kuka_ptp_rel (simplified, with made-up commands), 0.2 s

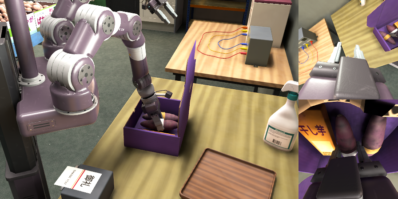R joints -38 47 48 70 110 -24 129, 426 -10 906, 31 -24 -92, 43 90 -9, 50. L joints 27 39 -8 90 -124 -54 42, 592 294 1278, 53 -48 -69, -85 -32 -43, 42. Torso joints 885. Base. Camera 3 -943 1659, 31 79 -52, 93 -36 2

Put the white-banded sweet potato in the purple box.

R: PTP_REL {A1 0.03, A2 1.55, A3 -0.43, A4 -0.92, A5 0.21, A6 -0.07, A7 -0.19}
R: GRIP(59.7)
